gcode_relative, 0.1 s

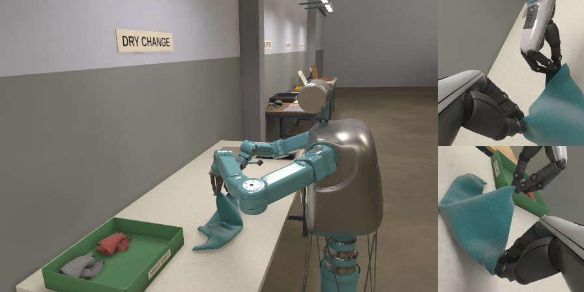R 497 20 902, 5 6 -100, 57 81 8, 0, tips 15 37 125, 21 50 125, 6 52 126. L 517 162 961, 7 -7 -100, -69 72 -10, 0, tips 15 -35 125, 22 -48 125, 6 -46 124. Base. Camera -5 1443 1539, 35 -90 -26, -93 -35 -5

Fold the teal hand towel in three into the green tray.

T1 G91 G1 X3.3 Y-7.2 Z14.0 A0.4 B-0.2 C-2.4 S0.0
T2 G91 G1 X1.8 Y-2.2 Z9.1 A-0.3 B-0.3 C1.6 S0.0
